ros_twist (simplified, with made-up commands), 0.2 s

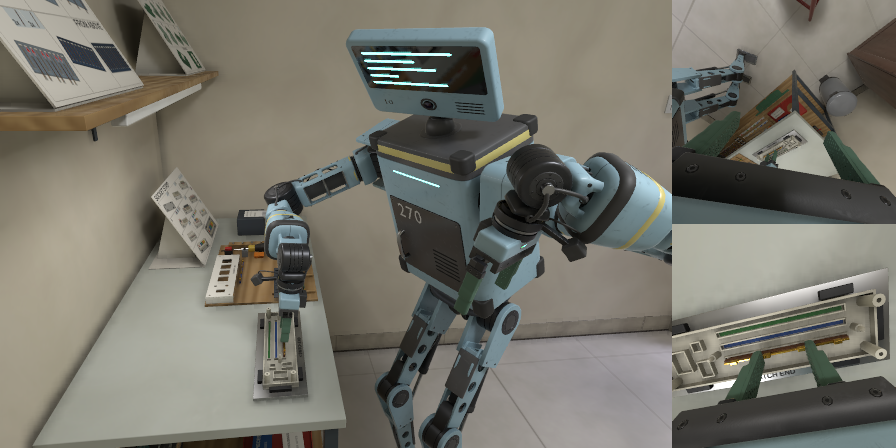R 459 -102 40, 12 -4 -99, -41 -91 -1, 54. L 341 401 363, 5 -25 -97, 98 18 0, 110. Base. Camera 881 819 715, -50 -79 -35, -85 52 2

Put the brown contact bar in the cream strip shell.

right_twist: {linear: {x: 0.017, y: 0.000, z: -0.014}, angular: {x: 0.15, y: 0.42, z: 0.02}}
right_gripper: {position: 0.044}
left_twist: {linear: {x: 0.000, y: 0.000, z: 0.000}, angular: {x: 0.00, y: 0.00, z: 0.00}}
left_gripper: {position: 0.110}
cmd_vel: {linear: {x: 0.000, y: 0.000}, angular: {z: 0.00}}
